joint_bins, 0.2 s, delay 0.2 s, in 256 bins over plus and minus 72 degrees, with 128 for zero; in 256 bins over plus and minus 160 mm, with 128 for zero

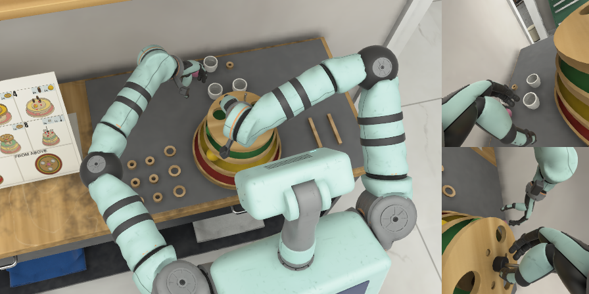R joints 137 45 -91 118 118 -115 116, 477 -50 216, 10 -46 -88, 98 21 0, 26, tips 14 21 105, 20 61 105, 5 58 106. L joints 100 39 -67 66 122 -71 11, 647 6 128, -14 -8 -99, -55 84 1, 54, tips 12 -6 105, 20 -73 106, 5 -72 105. Torso joints 136. Base. Camera -42 256 1226, 40 -20 -89, -36 -93 5

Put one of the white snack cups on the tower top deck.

119 143 141 131 123 135 107 118 128 128 128 128 128 128 128 128 128 127 117 128 113 128 131 125 170 128 128 128 128 128 128 128 128 128 128 128 128 128
